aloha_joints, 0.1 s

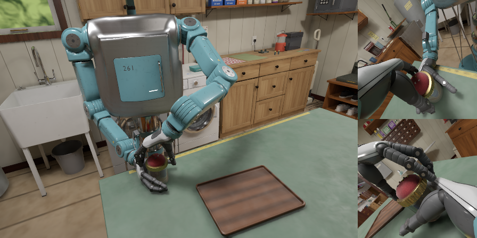R joints 5 0 -32 74 -11 5 104, 463 56 30, 34 93 -12, 93 -35 -12, 96, tips 15 -11 123, 21 105 124, 4 101 126. L joints 57 18 -63 71 87 -73 -64, 457 27 81, -2 -1 -100, 24 97 -1, 94, tips 17 7 124, 24 -103 125, 7 -101 125. Torso joints 403. Camera 1017 32 511, -89 12 -44, 17 98 -6
[1.002, 0.307, -1.106, 1.240, 1.520, -1.272, -1.110, 0.98, 0.017, 0.007, 0.124, 0.024, -0.103, 0.125, 0.007, -0.101, 0.125, 0.091, 0.005, -0.557, 1.289, -0.197, 0.089, 1.809, 1.00, 0.015, -0.011, 0.123, 0.021, 0.105, 0.124, 0.004, 0.101, 0.126, 0.403]

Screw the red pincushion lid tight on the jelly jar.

[1.002, 0.307, -1.106, 1.240, 1.520, -1.272, -1.110, 0.96, 0.016, 0.007, 0.124, 0.024, -0.101, 0.125, 0.006, -0.100, 0.125, 0.092, 0.006, -0.559, 1.289, -0.196, 0.089, 1.810, 1.00, 0.015, -0.010, 0.123, 0.021, 0.106, 0.125, 0.005, 0.103, 0.125, 0.403]
